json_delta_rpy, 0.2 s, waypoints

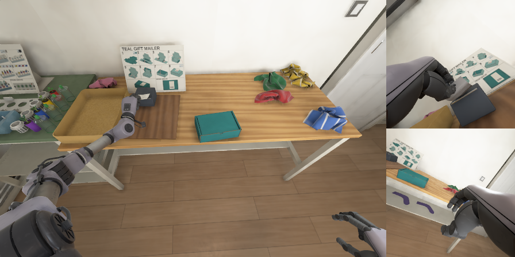R 537 -253 989, 24 38 -89, 75 51 42, 45, tips 15 17 124, 23 77 125, 5 77 125, -11 40 66, -27 38 59. L 500 726 945, 65 57 -50, -38 -33 -86, 0, tips 16 -44 122, 21 -55 124, 5 -53 124, -12 -43 56, -28 -40 51. Base. Head 42 52. Camera 216 50 1529, 46 41 -79, 67 -75 0

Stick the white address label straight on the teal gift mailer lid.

{"right": {"position": {"x": 0.2, "y": 0.0, "z": 0.1}, "thumb": {"thumb_x": -0.1, "thumb_y": 0.1, "thumb_z": 0.0}, "index": {"index_x": 0.2, "index_y": 0.8, "index_z": 0.0}, "middle": {"middle_x": 0.0, "middle_y": -0.3, "middle_z": -0.5}, "ring": {"ring_x": -0.2, "ring_y": -0.1, "ring_z": -0.2}, "little": {"little_x": -0.1, "little_y": 0.0, "little_z": -0.3}}, "left": {"position": {"x": 5.9, "y": -33.4, "z": 24.3}, "rotation": {"roll": 0.7, "pitch": -0.7, "yaw": 0.5}, "thumb": {"thumb_x": 1.7, "thumb_y": -11.5, "thumb_z": -5.0}, "index": {"index_x": -0.9, "index_y": 8.4, "index_z": -3.6}, "middle": {"middle_x": 0.0, "middle_y": 7.1, "middle_z": -3.7}, "ring": {"ring_x": 0.1, "ring_y": -0.1, "ring_z": 0.0}, "little": {"little_x": 0.2, "little_y": -0.1, "little_z": 0.0}}, "base": {"forward": 0.0, "left": 0.1, "turn_left": 0.0}}
